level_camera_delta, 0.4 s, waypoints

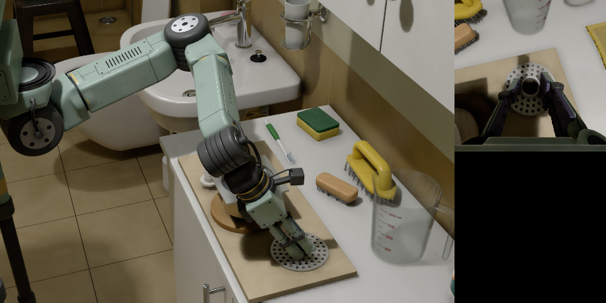R 123 850 960, 55 83 5, 8 0 -100, 38. Camera 898, -1 56 83, 100 1 0

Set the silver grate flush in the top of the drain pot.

R500493500500500500492
